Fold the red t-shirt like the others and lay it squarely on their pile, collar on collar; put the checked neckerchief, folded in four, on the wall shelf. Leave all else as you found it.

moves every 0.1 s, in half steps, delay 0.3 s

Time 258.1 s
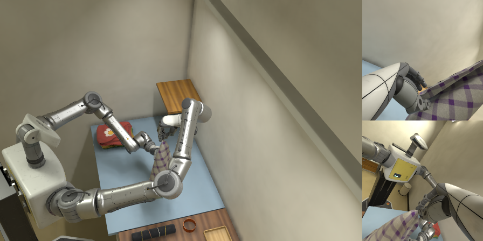C543 R507787525479598503404479517000t520557630i528562637m505549631r489551631e512773449 L509855538512507401401500488032t515473635i525426636m506425636r489424631e404812607

Rt501519489
Rt501519489
Rt501519489 Lt500497500i500501500m500501500r500503500
Rt501519489 Lt501493498i500504499m500502499
Rt501519489 L496498500t500498500i500502500m500502500r500501500
Rt501519489 Lt500497500i500504500m500504500r500503500
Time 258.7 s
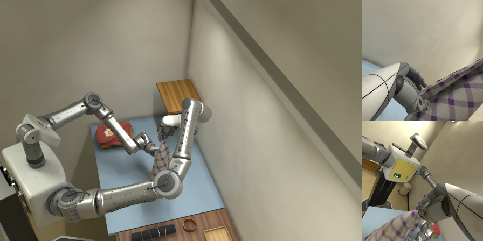C543 R507787525479598503404479517000t520557630i528562637m505549631r489551631e512773449 L510855537512507401401500488032t515473635i525426636m506425636r489424631e404812607

Rt501519489 Lt500492498i499504499m500502499r500505500
Rt501519489 Lt500499500i500501500m500501500r500502500
Rt501519489 Lt500498500i500501500m500501500r500502500
Rt501519489 Lt500492498i500505499m500503499r500504500
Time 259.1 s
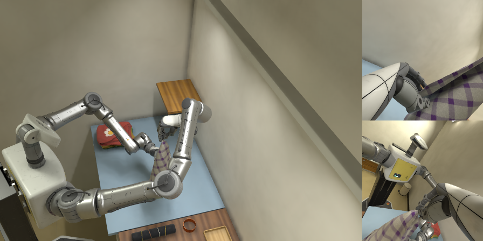C543 R507787525479598503404479517000t520557630i528562637m505549631r489551631e512773449 L509855537512507401401500488021t516467634i525430635m506429635r489429631e404812607

Rt501519489 Lt500500501i500501500m500502500r500503500
Rt501519489 Lt500501500m501500500r500502500
Rt501519489 Lt500496499i500502500m500501500r500502500
Rt501519489 Lt500502500i500499500m500501500r500499500
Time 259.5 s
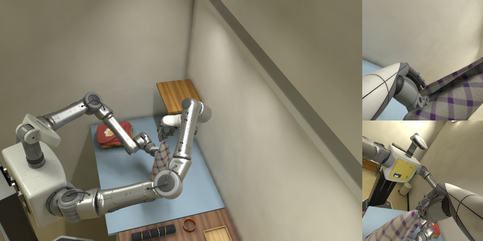C543 R507787525479598503404479517000t520557630i528562637m505549631r489551631e512773449 L509855537512507401401500488013t517462633i524434634m506431634r489433632e404812607

Rt501519489 L496498500t500499501i500503501m500504501r500502500
Rt501519489 Li500502501m500504501
Rt501519489 Lt499500500i501500500m499500500r500503500
Rt501519489 Lt501492498i500504499m500503499r500505500
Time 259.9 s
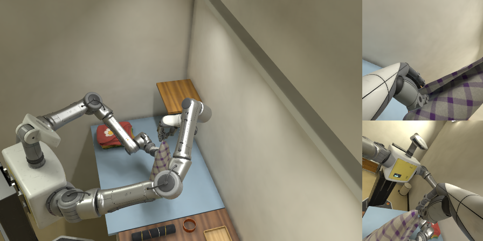C543 R507787525479598503404479517000t520557630i528562637m505549631r489551631e512773449 L509855537512507401401500488015t516463634i525433635m506432635r489434632e404812607

Rt501519489 Lt500499500i500502500m500502500r500502500
Rt501519489 Lt500498500i500501500m500501500r500502500
Rt501519489 Lt501489497i499507498m500503499r500502500
Rt501519489 Lt502478491i498513495m500507497r500503500
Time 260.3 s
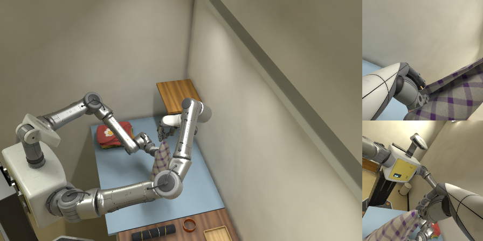C543 R507787525479598503404479517000t520557630i528562637m505549631r489551631e512773449 L509855537512507401401500488008t517460633i525436635m506435635r489438632e404812607

Rt501519489 L495498498t503473487i498516493m500509496
Rt501519489 Lt502476488i498515494m500507497r500502500
Rt501519489 Lt502476488
Rt501519489 Lt502476488m500505498r500501500
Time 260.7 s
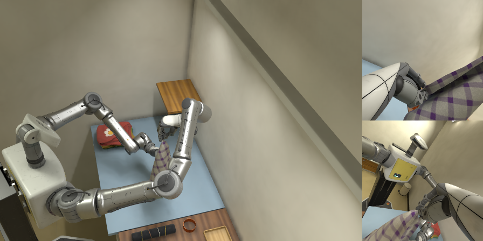C543 R507787525479598503404479517000t520557630i528562637m505549631r489551631e512773449 L509855537512507401401500488000t518453632i524440634m506440633r489440632e404812607

Rt501519489 Lt502476488i496516493r500502500
Rt501519489 Lt502476488i496517493m499506498
Rt501519489 Lt502475488
Rt501519489 Lt502475488
